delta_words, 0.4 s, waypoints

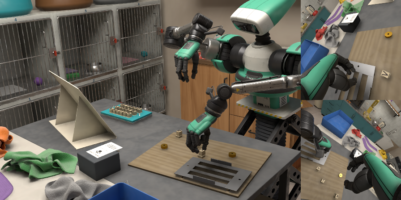R 129 366 1359, 1 100 1, -73 1 -68, 30, tips 15 25 124, 24 69 126, 6 71 125, -10 40 66, -21 39 60. L 141 576 1166, 10 99 3, 98 -11 19, 14, tips 15 -32 125, 24 -61 126, 6 -61 125, -10 -40 66, -22 -39 60. Base. Camera 667, -2 32 95, 100 6 0

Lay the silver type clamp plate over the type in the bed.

R right 44 down 97 near 89 tipnear 1 ccw 6 close 16t500508500i500491500m500490500r500501499l500500500 L right 3 down 18 near 101 tipaway 1 ccw 40 tipright 2 open 1t500500500i500500500m500500500r500500499l500500500 B500500500
